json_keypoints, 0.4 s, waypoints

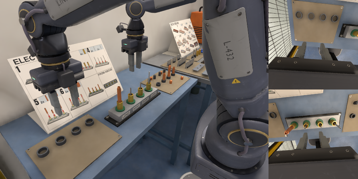R 474 80 190, 0 0 -100, 0 -100 0, 34. L 448 411 184, -1 0 -100, 0 -100 0, 42. Base. Camera 73 574 448, 55 -67 -50, -77 -64 0
{"right": {"points": [474.6, 80.2, 309.6, 474.2, 107.1, 189.6, 474.3, 53.0, 189.6]}, "left": {"points": [449.0, 411.6, 303.9, 448.5, 380.6, 183.9, 448.4, 442.2, 183.9]}, "base": [0.0, 0.0, 0.000]}

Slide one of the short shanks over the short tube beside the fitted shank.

{"right": {"points": [480.5, -65.0, 284.2, 479.9, -38.4, 164.1, 479.9, -92.5, 164.3]}, "left": {"points": [448.9, 411.7, 303.8, 448.5, 380.9, 183.8, 448.4, 442.5, 183.8]}, "base": [0.0, 0.1, 0.000]}
